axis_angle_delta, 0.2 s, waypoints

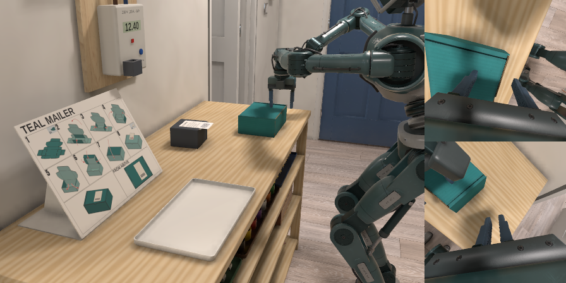R 490 -228 149, 57 17 -80, 72 -58 38, 16. L 468 -66 89, -3 -1 -100, -100 -1 3, 75. Base. Camera 146 1687 556, 32 -88 -34, -94 -34 0

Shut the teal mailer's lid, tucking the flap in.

right position: 0.6 0.6 0.0; rotation: -0.49 0.55 0.68 3.7; gripper: 0.0
left position: 0.0 0.1 1.1; gripper: 3.5
base: 0.0 0.0 0.0
